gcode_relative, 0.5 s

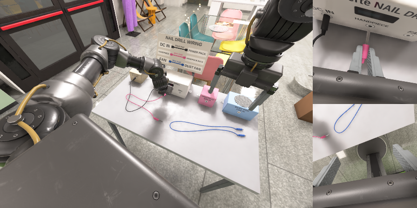R 456 8 1202, 0 0 -100, 0 -100 0, 110. L 644 344 874, 49 8 -87, 15 -99 0, 12. Camera 113 45 1476, 52 37 -77, 58 -81 0

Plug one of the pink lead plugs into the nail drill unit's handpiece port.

T2 G91 G1 X9.4 Y2.0 Z1.4 A0.3 B-0.4 C0.0 S0.0
